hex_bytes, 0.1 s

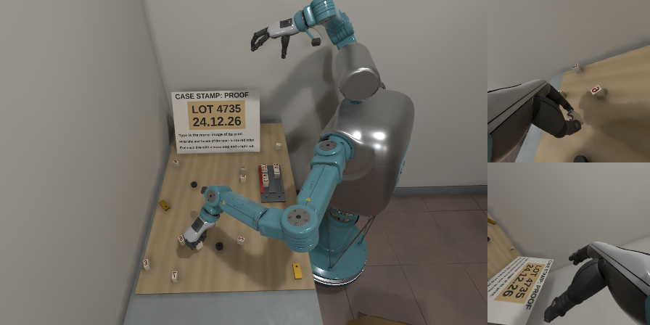R 86 402 952, -29 89 35, -95 -30 -4, 96, tips 15 -12 123, 21 106 124, 4 106 125. L -175 858 437, -1 100 0, 72 0 69, 10, tips 15 -28 125, 16 -63 126, 6 -44 68. Base. Camera 925, -1 72 70, 100 1 0

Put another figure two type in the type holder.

8008008008008008000008008008008008008008008008008148867447EF7ED9AEFFF8008008008008008008017F27ED800800800
